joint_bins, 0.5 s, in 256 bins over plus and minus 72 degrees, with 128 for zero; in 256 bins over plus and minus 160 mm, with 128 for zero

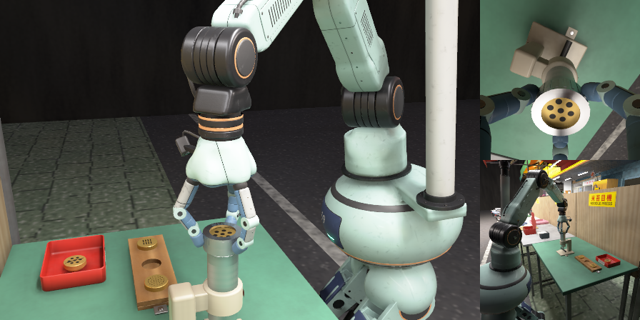R joints -50 30 85 -8 60 -133, 346 419 208, -1 -1 -100, -99 -12 1, 50, tips 0 -32 146, 30 16 146, -29 17 146. Torso joints 262. Base. Camera 370 971 498, -8 -95 -30, -100 8 1

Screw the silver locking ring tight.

128 128 128 128 128 232 63 128 125 130 131 131 131 124 130 131 128 128 128 128
